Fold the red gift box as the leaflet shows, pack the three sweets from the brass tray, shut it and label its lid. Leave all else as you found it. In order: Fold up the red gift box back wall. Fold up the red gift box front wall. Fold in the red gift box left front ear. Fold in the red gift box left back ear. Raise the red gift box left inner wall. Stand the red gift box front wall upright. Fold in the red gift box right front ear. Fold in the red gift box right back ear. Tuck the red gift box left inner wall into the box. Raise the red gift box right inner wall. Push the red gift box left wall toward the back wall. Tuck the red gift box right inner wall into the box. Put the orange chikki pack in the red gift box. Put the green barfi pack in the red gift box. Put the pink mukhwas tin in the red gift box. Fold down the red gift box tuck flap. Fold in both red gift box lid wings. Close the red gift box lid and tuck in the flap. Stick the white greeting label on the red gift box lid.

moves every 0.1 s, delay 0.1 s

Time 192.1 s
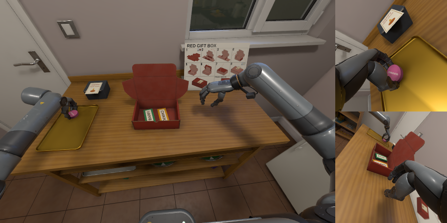C547 R551603363484599505407483533030t517524624i526570625m506570624r485571621e615578274 L364631372487599494514495401048t517486624i527420624m506422625r485428621e386585262 E496547

L505475498
L510475496500501500500
L523476493499503500500
L536478491499506500500
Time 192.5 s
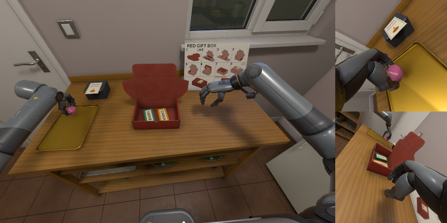C547 R551603363484599505407483533030t517524624i526570625m506570624r485571621e615578274 L367620371487599494512496401048t517486624i527420624m506422625r485428621e384582260 E496547

L543480490499510500500
L545482489499514499500
L545484491500516499500
L543486492500517499500
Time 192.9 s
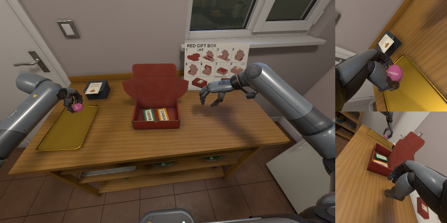C547 R551603363484599505407483533030t517524624i526570625m506570624r485571621e615578274 L386612366486599496495495400048t517486624i527420624m506422625r485428621e382581257 E496547

L540488494499518499500
L538490495499518500500
L537491496500517500500
L536492496500517499500
